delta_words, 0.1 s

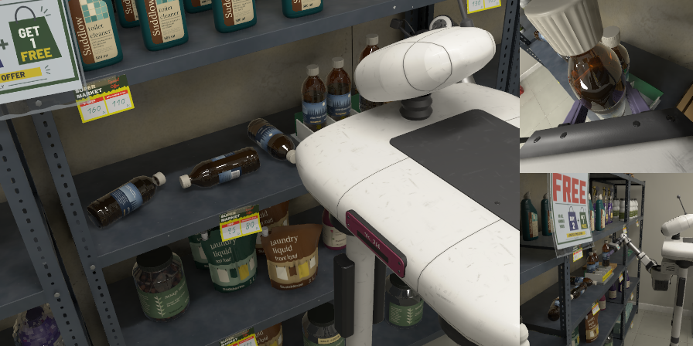R 242 692 1516, -80 58 17, 21 1 98, 59. Base. Camera 1881, -5 54 84, 100 10 0

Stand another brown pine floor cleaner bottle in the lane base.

R up 2 near 1 tipaway 0 close 9 B500500500
